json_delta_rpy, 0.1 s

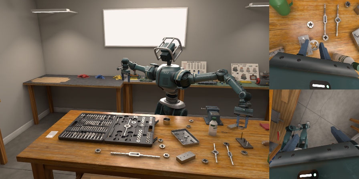R 301 -368 241, 0 1 -100, 0 -100 -1, 110. L 124 803 137, 46 25 -85, 48 -88 0, 37. Base. Camera 1385 1355 756, -55 -78 -29, -82 57 -1

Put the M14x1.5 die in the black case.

{"left": {"grip": 0.26}, "base": {"forward": -3.6, "left": 4.0, "turn_left": -2.3}}
